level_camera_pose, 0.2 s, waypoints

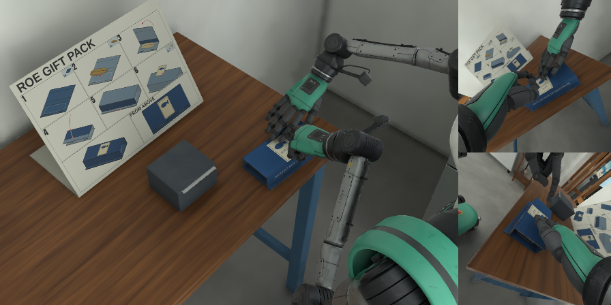R 177 1123 1019, -10 99 -7, -71 -12 -70, 30, tips 55 104 74, 27 144 96, 4 154 102, -18 145 97, -40 123 85. L 165 1052 860, -15 98 13, 67 20 -71, 0, tips 33 -81 93, 29 -110 121, 5 -39 68, -10 -37 60, -23 -37 57. Base. Camera 1953, 0 77 64, 100 1 0
R544781505490599493429488430030t500500500i500500500m500500500r500500500l500500500 L541763465485598513567520429000t500500500i500500500m500500500r500500500l500500500 B500500500

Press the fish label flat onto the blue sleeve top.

R545782505495600495428493431014i500501500m497483515r500499500 L541763465485598514567520429000t500503501m500500497r500500498l501500498
